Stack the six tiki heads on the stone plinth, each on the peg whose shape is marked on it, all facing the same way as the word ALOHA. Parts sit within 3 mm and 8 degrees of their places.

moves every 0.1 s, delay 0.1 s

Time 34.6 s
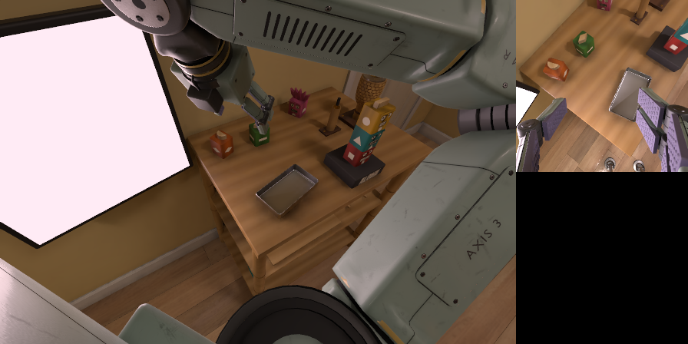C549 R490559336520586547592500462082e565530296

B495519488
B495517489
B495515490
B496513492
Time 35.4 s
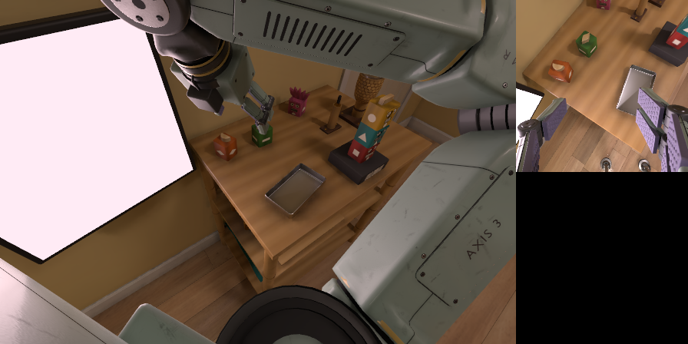C549 R490559336520586547592500462082e565530296

B499503499
hold
hold
hold
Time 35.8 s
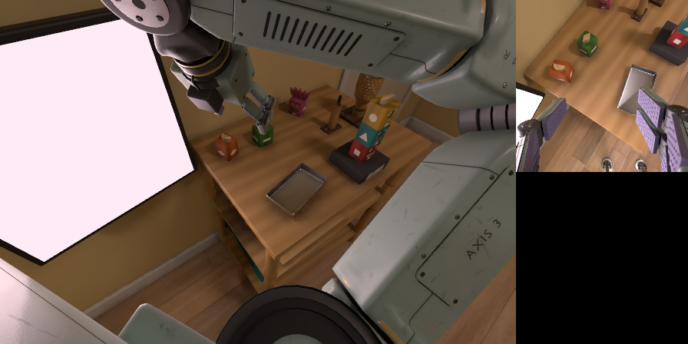C549 R490559336520586547592500462082e565530296

hold
hold
R502504506499500500496
R505508513498501501500
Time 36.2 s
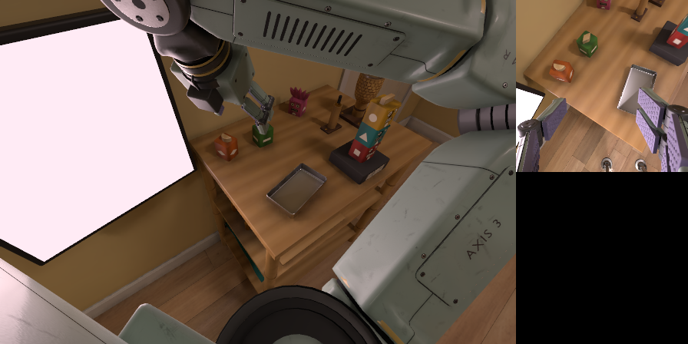C549 R490559336520586547592500462082e565530296

R508514522494504503500
R510517529490507505500
R511518531488508506500
R512518532487509507500e501515511
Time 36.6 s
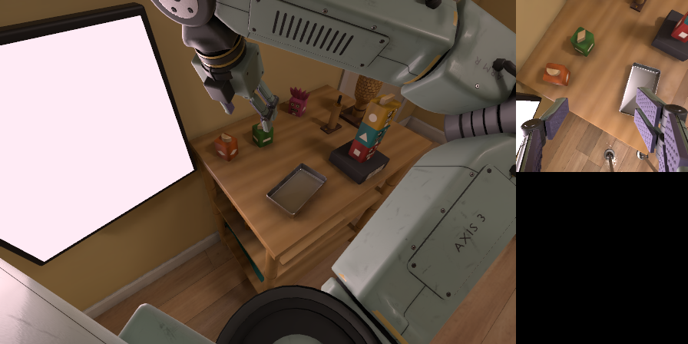C549 R494565346518591536589500455078e565535299

R512518532487509508500e500515511
R512517531487509508500e499518513
R512518531488509509500e497519514
R511518532488509509500e496517513
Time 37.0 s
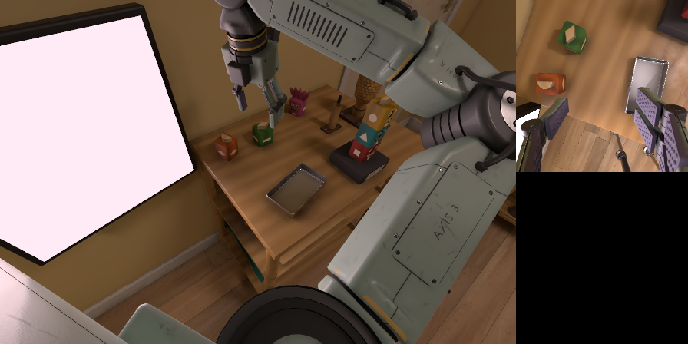C549 R499573359511598515583499444078e565542305

R511518532488509510500e494507510
R511517532489509510500e493505509
R511516532490509510500e492512513
R510517532490509511500e489518518
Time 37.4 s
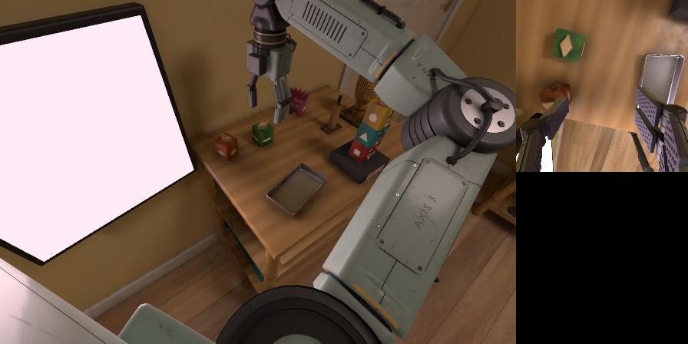C549 R503580373497600496574499433078e562546310

R510518531490508511500e488515516
R510518532490509511500e485510514
R509519531491509512500e483511517
R508521530491509512500e480518519
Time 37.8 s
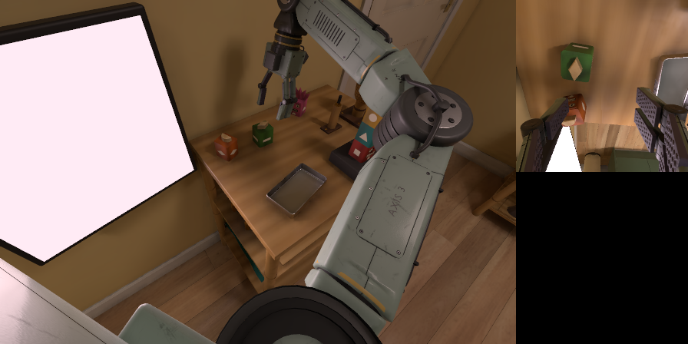C549 R507588387479596482565499424078e556552317

R506523528491509512500e478523519
R503523525493508511500e477521518
R501519517495506508500
R499515510497504505500
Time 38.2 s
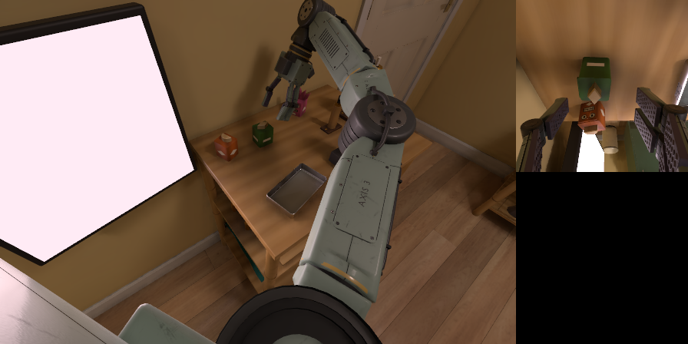C549 R510598398461588473556499417078e546561326

R499508505
hold
R500499500501500500500
hold
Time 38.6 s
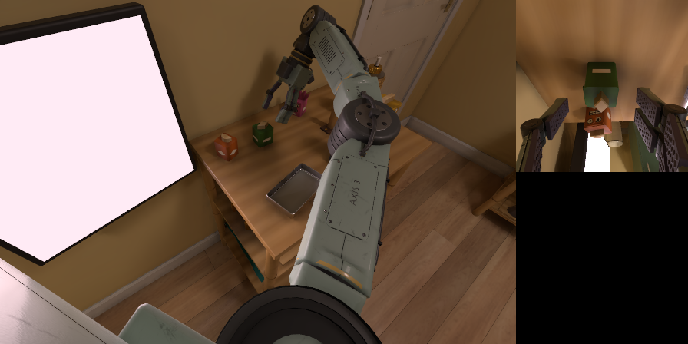C549 R510601400457586472554500416078e543564328

hold
R494512497
R487524493
R484532490
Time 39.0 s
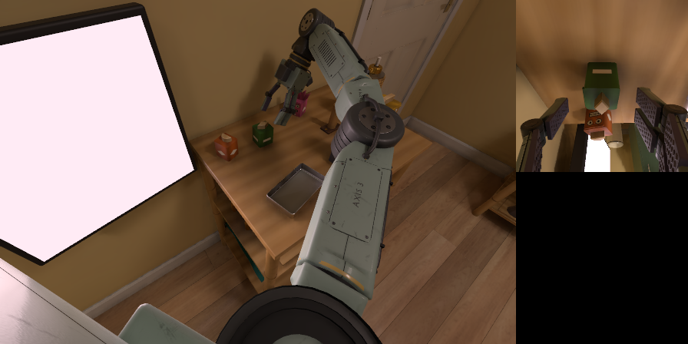C549 R508604399457586473554500416078e545565327

R484531490500500501492e516516492
R486526492
R491519494500500500460
R495510497500500500460
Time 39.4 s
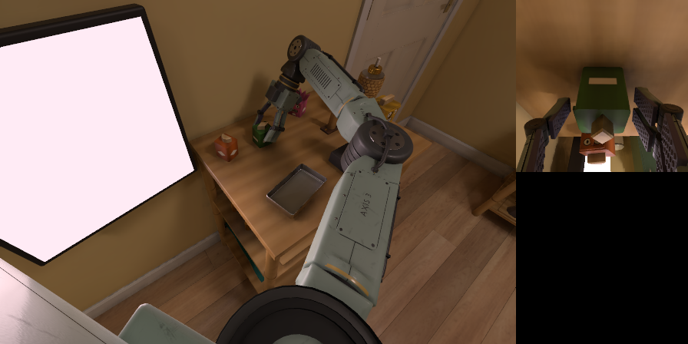C549 R501616395457586473554500416070e551573325

R499503499500500500460
R500500500500500500460
R500500500500500500460
R500500500500500500490
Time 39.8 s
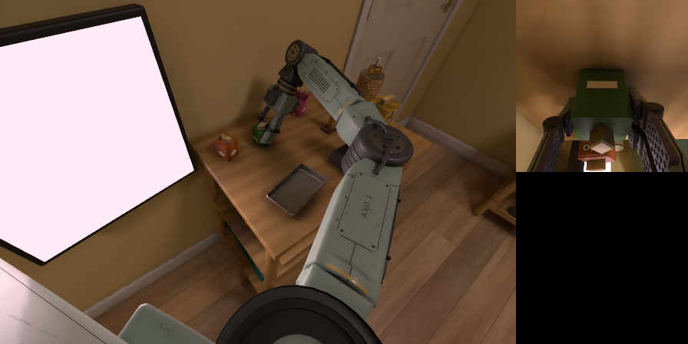C549 R501618394457586473554500416050e552574324

R500500500500500500490
R500500500500500500490
R500499500500501500500
R501492500500502500500
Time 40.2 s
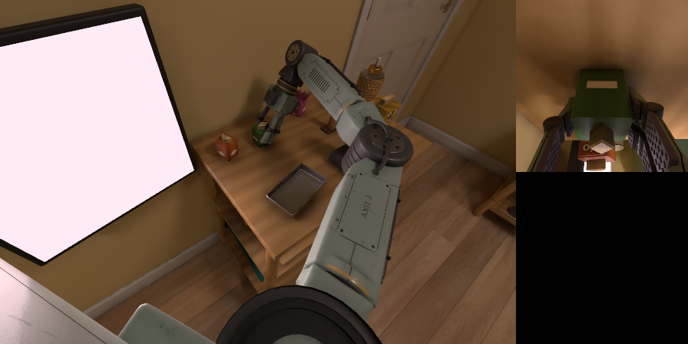C549 R501618394457586473554500416049e552574324

R502484499500506500500
R506475498500515500500
R509470497500523500500e528485479
R512469496500528501500e533483473
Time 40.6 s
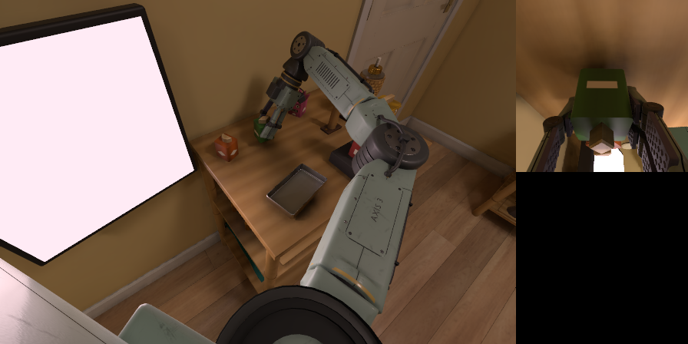C549 R502610394454586480539500408049e556572322

R513472496500531501500e533485470
R515475495500532501500e531485469
R516476495500531501500e528484467
R518476494500531501500e525483467
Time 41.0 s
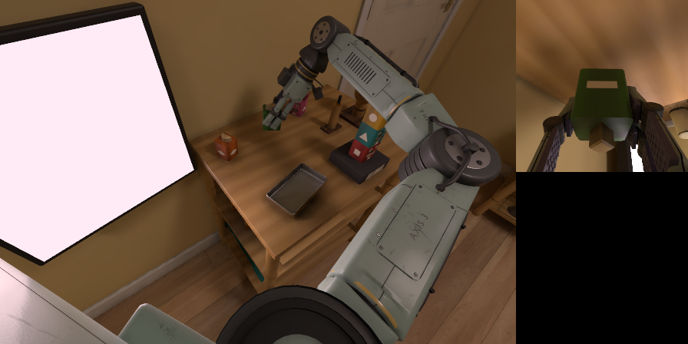C549 R508598392449586503495501400049e570565309

R519477494499531500500e521479466
R520479494499530500500e516476468
R520479493500530500500e513474467
R521480493500530501500e510473467
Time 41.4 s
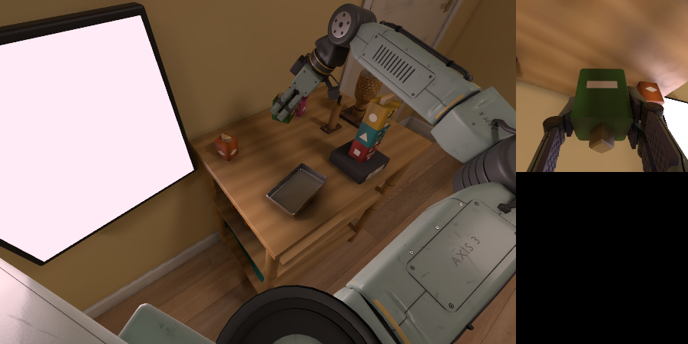C549 R516589389456586525451500413049e579555295

R522480493500531501500e508478471
R522480493500531500500e507486476
R521481493499531500500e506495483
R523481493499532500500e505499487
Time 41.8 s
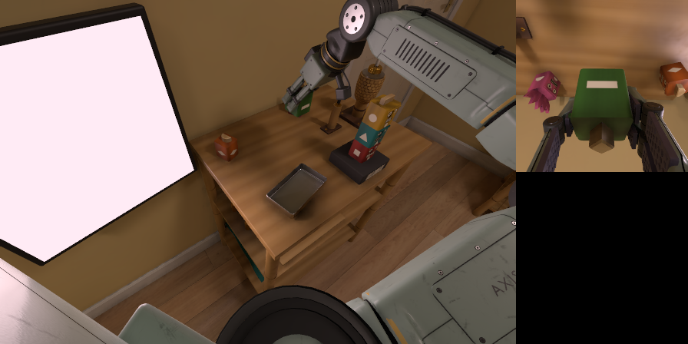C549 R526581386471586542417500444049e583547282

R523482493500531500500e503498491
R523481492500531500500e501495493
R523481492500531500500e499495497
R523482492499532500500e497496502
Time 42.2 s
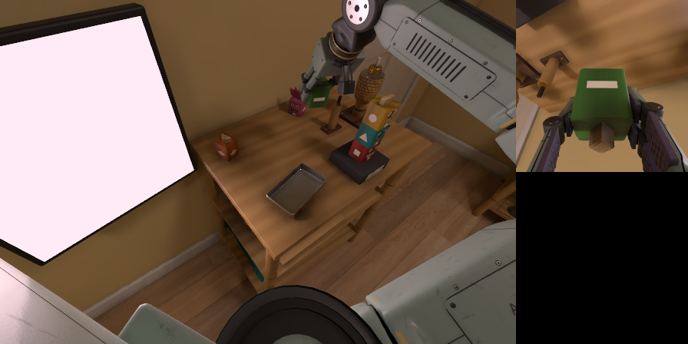C549 R536573383493586551401500486049e584546278

R523483492499531500500e496495505
R523483491500531499500e496497508
R524483490500532499500e493490506
R523483491499531500500e489480503
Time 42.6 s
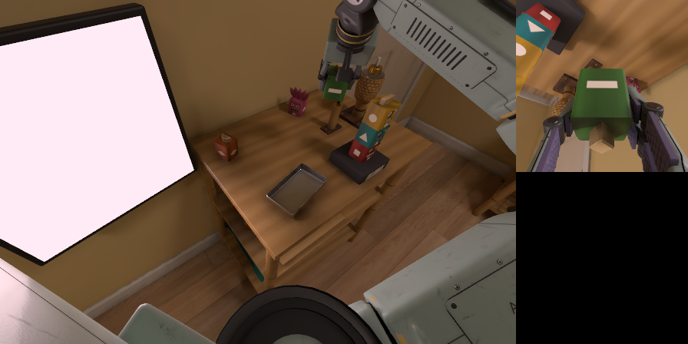C549 R546565379516586549405500532049e583544279

R523483491499531500500
R523484490500530500500
R521486491500527500500
R517489493500521500500
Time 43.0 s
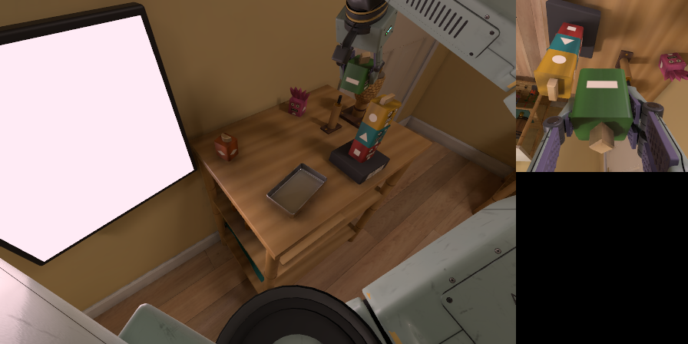C549 R556558375536586536429500571049e579536280

R511492495500514499500
R506496497500507499500
hold
hold
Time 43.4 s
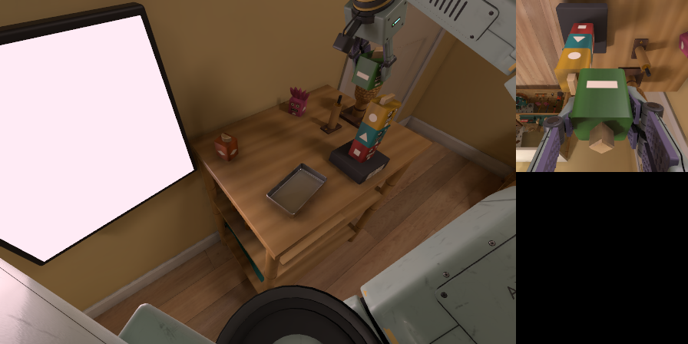C549 R560555374542586529443500582049e576532281

hold
R507500497e502498494
R515500494e505500489
R522500491e508503486
R523502491e509505485
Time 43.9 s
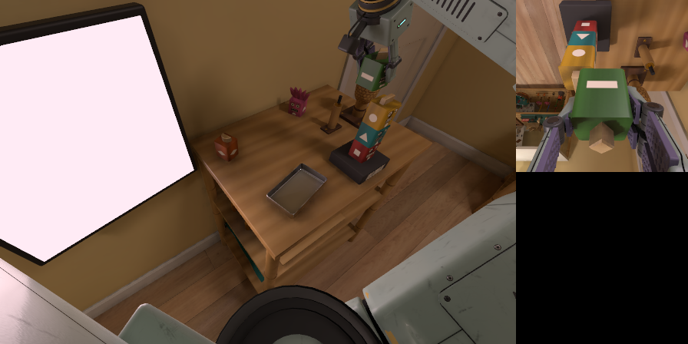C549 R563555372542586529443500582049e577532279

R521504492
R515506494
R510508496
R505509498
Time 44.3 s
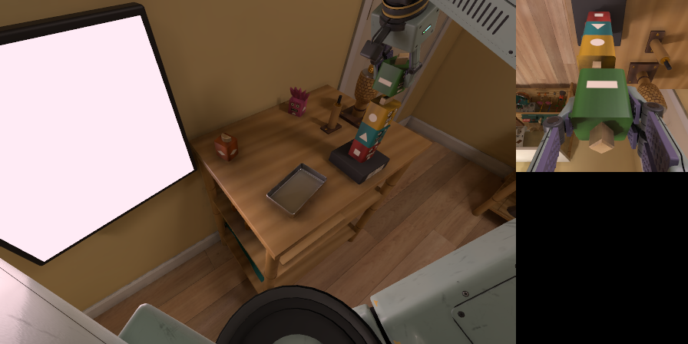C549 R572557369542586529443500582049e580534273

R501510500
R500511500
R500512500
R500511500
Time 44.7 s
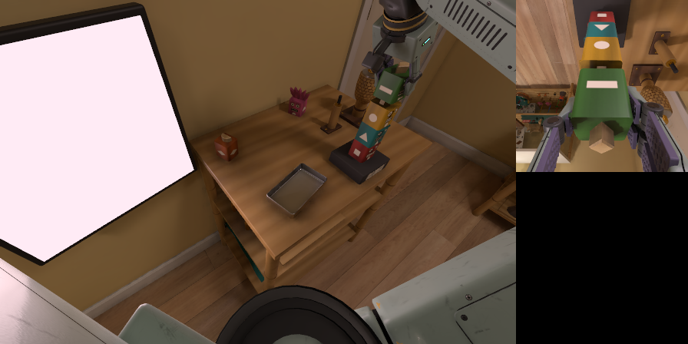C549 R573561369542586529443500582049e582537272

R500507500
hold
hold
R500501500500500500513
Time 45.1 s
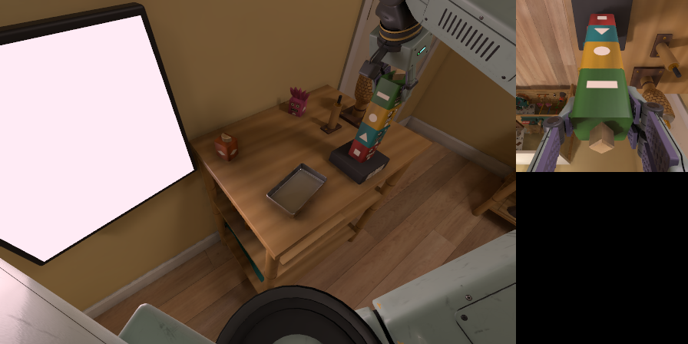C549 R573564369542586529443500582049e583538272

hold
hold
hold
hold
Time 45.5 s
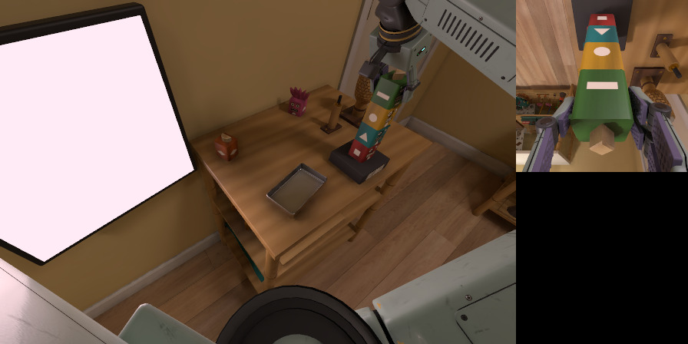C549 R573564369542586529443500582063e583538272

hold
R499500499500500500516
R494499495500499500500
R486498490500496500500e500496492
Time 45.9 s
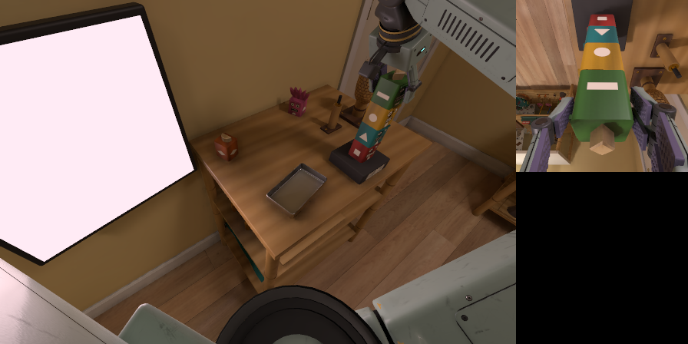C549 R572564368542586529443500582069e583538272

R473499483500489500500e503498486
R460502478500481500500e507505483
R453507481500474500500e510513487
R449513488499470500500e509517495
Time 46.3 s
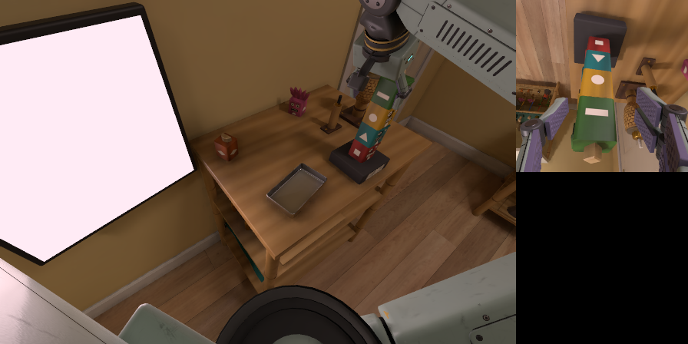C549 R559565361536586538427500569079e585539267

R445516496499468500500e507519505
R445517503499468501500e505521514
R444518508499467501500e503523522
R445520511499467501500e501523525
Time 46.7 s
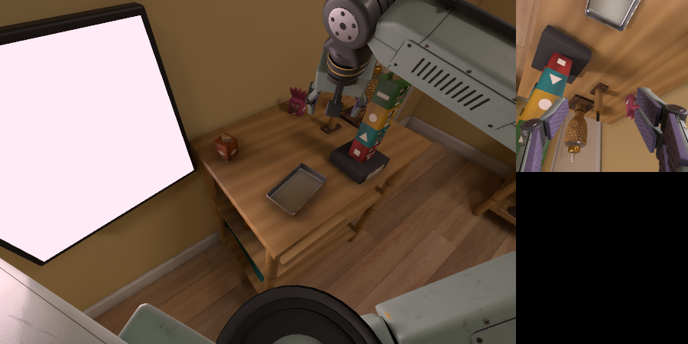C549 R537571359515586549404501529078e588546268

R446521512500467501500e499524527
R447522512500468501500e497525529
R448524513500467501500e493525532
R450525514500468500500
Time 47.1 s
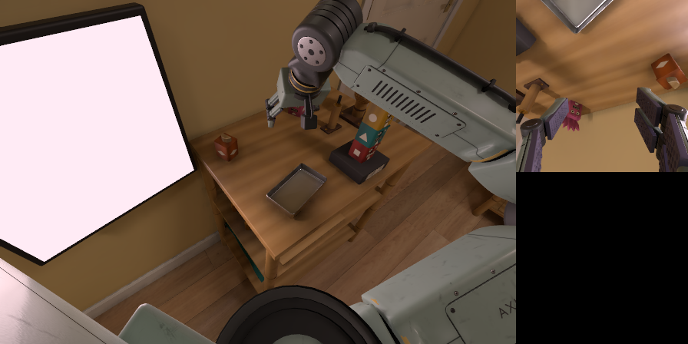C549 R514580364491586550402501481079e587556280

R450527514500467500500
R451527514499468501500
R454528514499469501500e483525533
R458528513500471500500
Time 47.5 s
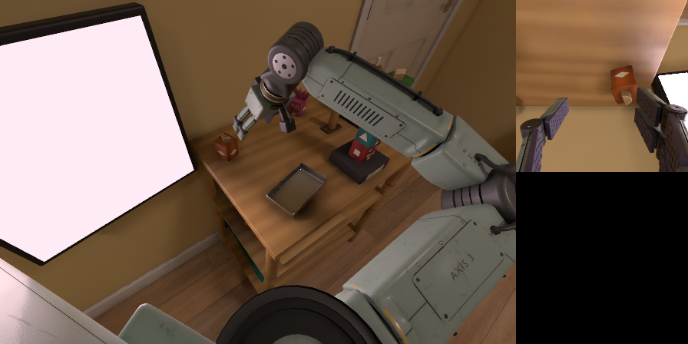C549 R492592370469587539422500438079e582567294

R470522509501479500500
R482515505501487500500
R493507502
R498503501500498501500
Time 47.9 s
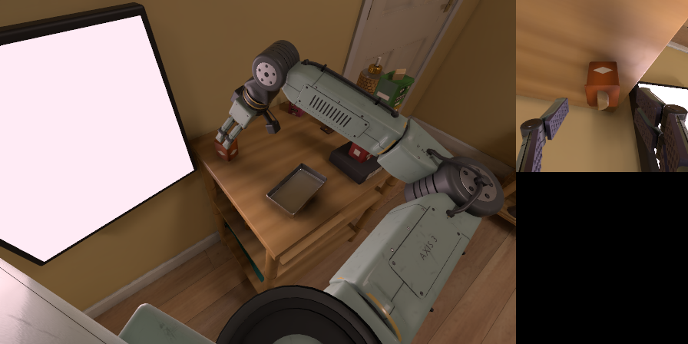C549 R481600373460587529442501419079e575575304

hold
hold
R495511504
R489524508
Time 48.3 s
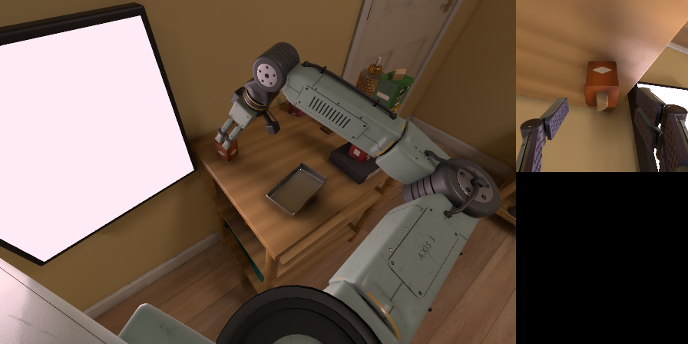C549 R481601373459586529442500418079e575576305

R485533511e491511510
R485533511500501500492
R487527509
R491519507500500500460
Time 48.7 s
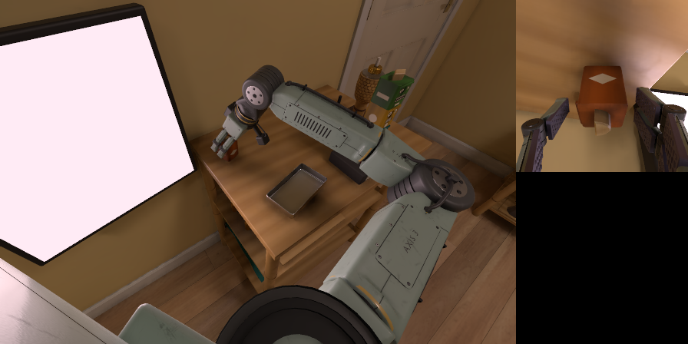C549 R474614378459587529442500419075e572581308

R496509503500500500460
R499503501501500500460
R500500500501500500460
R500500500500500500490
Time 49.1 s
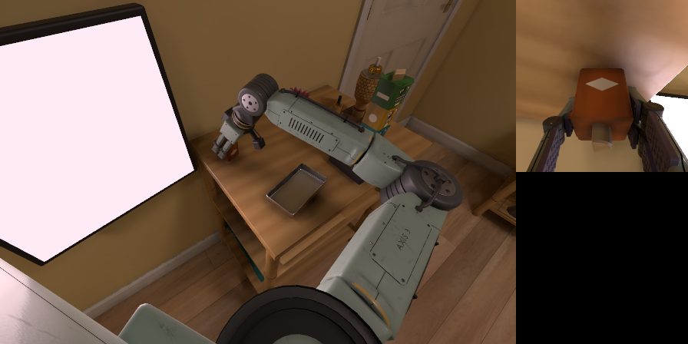C549 R473618379459586529442500419050e570583310

R500500500500500500490
R500499500500500500490
R502492500500501500500
R506483500500503500500
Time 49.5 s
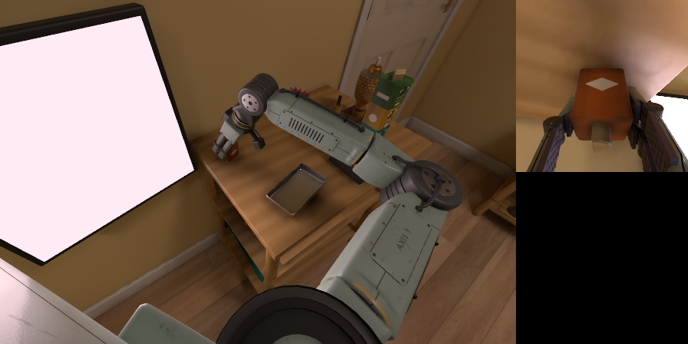C549 R473617379459587529442500419049e570583310

R516471499500509500500
R526462499500516500500
R534458498500523500500e514468483
R539458497500527500500e514464480
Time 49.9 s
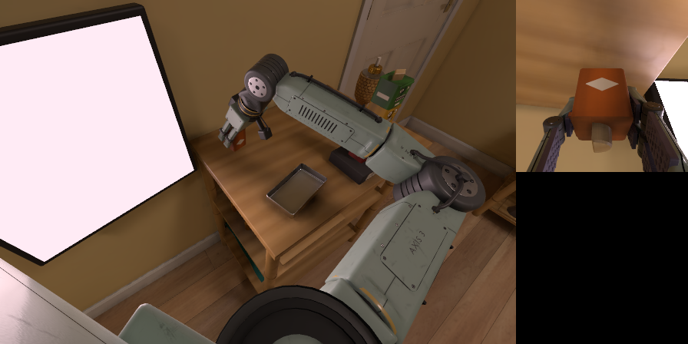C549 R481604379465586536428500430049e573578307

R540460496500528500500e511465480
R541461497499528500500
R543461496499529499500
R544462495500529499500
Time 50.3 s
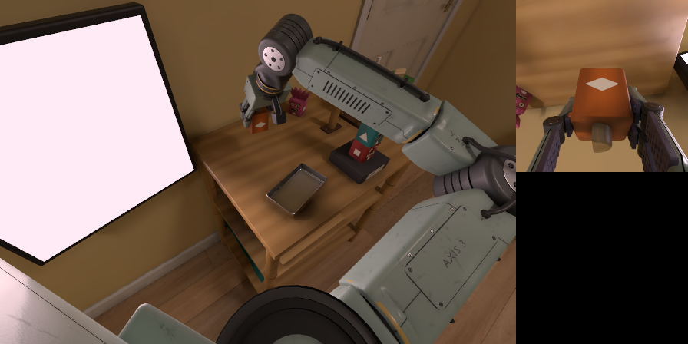C549 R499587377482587547406499465049e578563298

R544463495500529500500e503468480
R544463495500529500500e501468481
R544463495500529500500e498469483
R545463495500529499500e496470484
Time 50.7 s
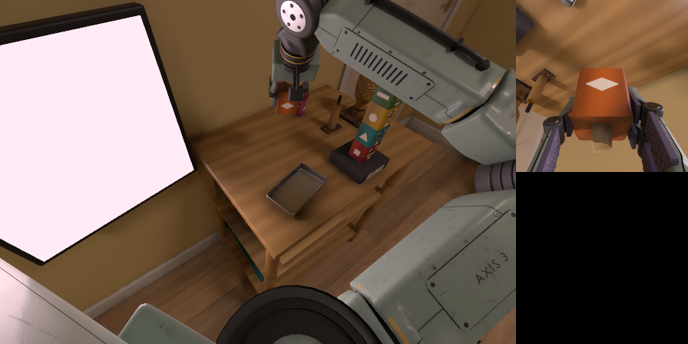C549 R518571375503587550400499508049e580550290

R544465495500528499500e494471486
R545464495500529500500e492471487
R545464495500529500500e490473490
R545466495500528499500e489475492
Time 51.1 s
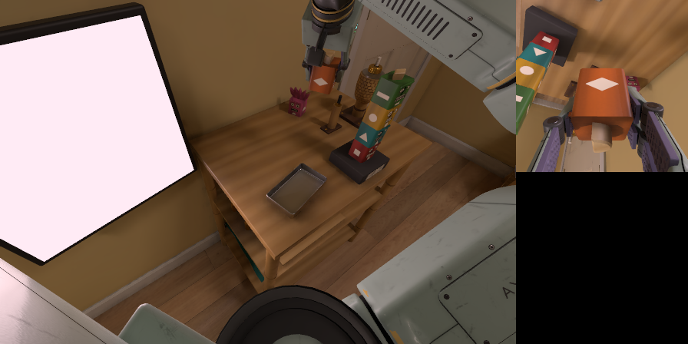C549 R537555373523587544413499548049e578537283

R545469494500527499500e489477494
R542473494500525499500e489481495
R533481495500519500500e492487497
R521489497500512500500
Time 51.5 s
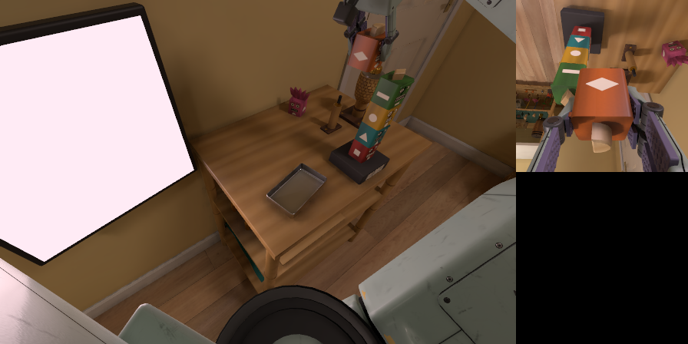C549 R555542371538587532437499578049e573528280

R511494499
R503498500500501499500
R500500500
hold
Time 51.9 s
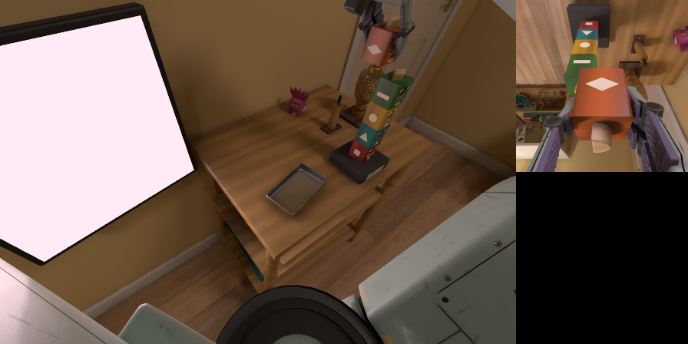C549 R559540370541587529443500582049e572526280

R501500500
R508500499
R516500499
R523501498
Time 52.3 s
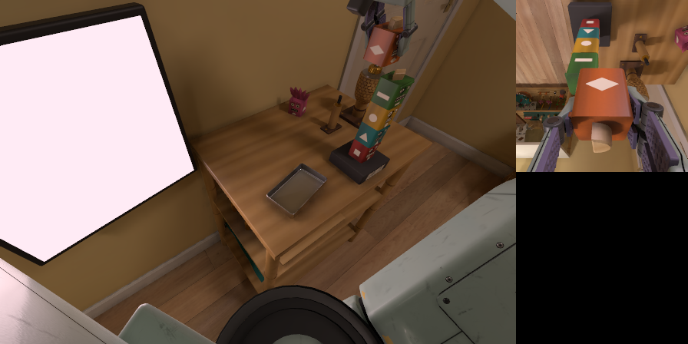C549 R562541370541587529443500582049e573526280

R525502497
R521504498500500499500e506503491
R517506498
R510508499
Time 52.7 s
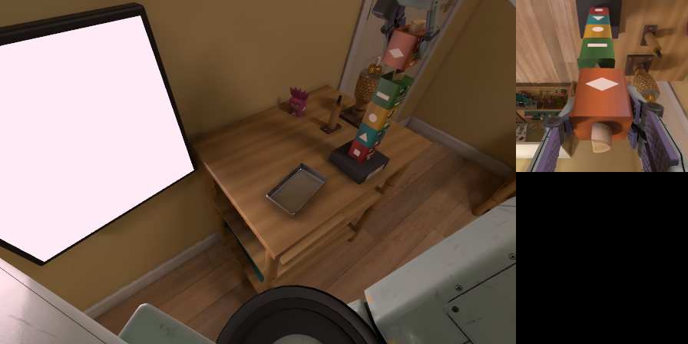C549 R571542369541586529443500582049e576529276

R505510500
R502510500
R500510499
R500511500
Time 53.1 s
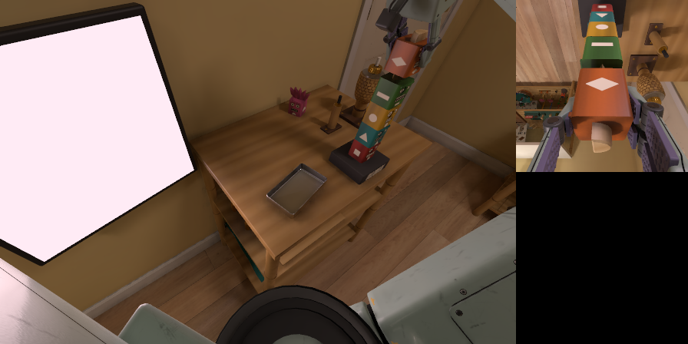C549 R573546369542586529443500582049e578531275

R500511500
R500507500
hold
R500501500
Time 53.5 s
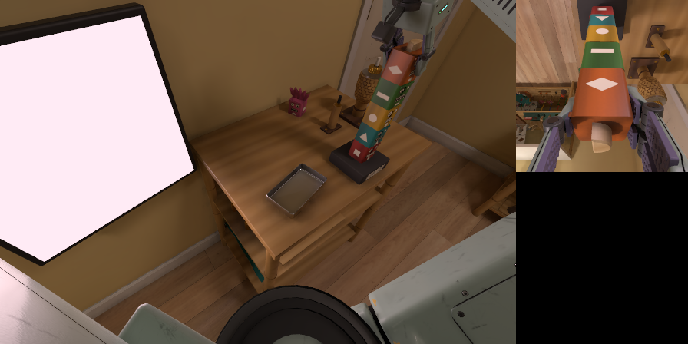C549 R573550369542586529443500582049e579533275

hold
R500501500500500500513
hold
hold
hold
